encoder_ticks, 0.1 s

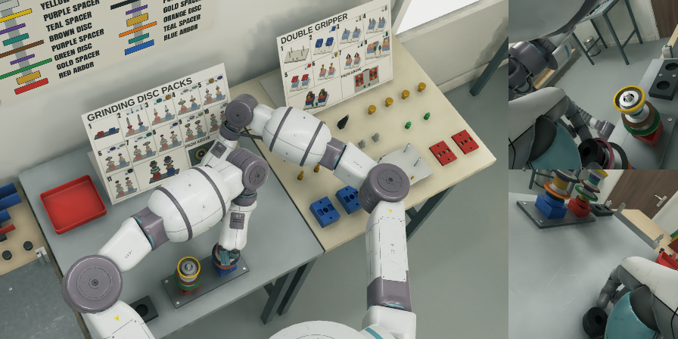R joints 123 40 -86 75 124 -82 -77, 811 -170 3, 0 1 -100, -34 94 1, 28, tips 24 24 133, 24 92 135, 8 54 92. L joints 146 14 -96 97 138 -110 -128, 556 -59 150, -1 -1 -100, 84 -55 0, 16, tips 24 -32 133, 26 -82 135, 9 -54 80. Torso joints 281. Base. Camera 86 334 1676, 36 -33 -87, -50 -86 11
3451,2507,1072,2902,3454,1110,1170,28,24,24,133,24,92,135,8,54,92,3712,2208,952,3154,3621,794,596,16,24,-32,133,26,-82,135,9,-54,80,281,0,0,2048

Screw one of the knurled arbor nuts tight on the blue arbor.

3451,2507,1072,2902,3454,1110,1170,28,24,24,133,25,92,135,8,54,92,3714,2194,961,3171,3576,752,505,1,25,-48,127,29,-65,127,9,-55,79,281,0,0,2048
